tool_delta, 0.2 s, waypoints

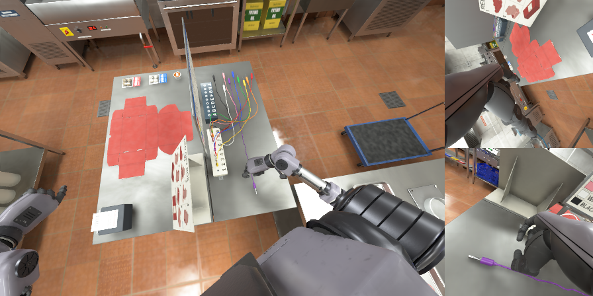R 148 772 144, -8 98 -19, -100 -9 -4, 8, tips 15 30 108, 22 63 109, 5 43 74, -11 40 66, -27 37 59. L -573 490 19, -77 49 40, -59 -33 -74, 71, tips 15 12 123, 26 -104 124, 5 -44 74, -11 -40 66, -27 -37 59. Base. Head -34 69. Camera 843, 0 93 36, 100 0 0

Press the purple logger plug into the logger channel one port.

R502486513509519509501t499500500i500500500m500500499r500500499l500500500 L500500500500500500501t500500500i500500500m500500500r500501500l500500500 B500500500
